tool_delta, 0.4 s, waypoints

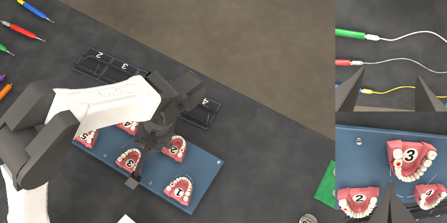R -9 889 463, -8 95 31, -97 -14 19, 0. L -496 818 874, 0 100 -2, -79 1 61, 75. Camera 931, 3 84 54, 100 -4 0

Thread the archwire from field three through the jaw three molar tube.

R501501498500500500500 L500500500
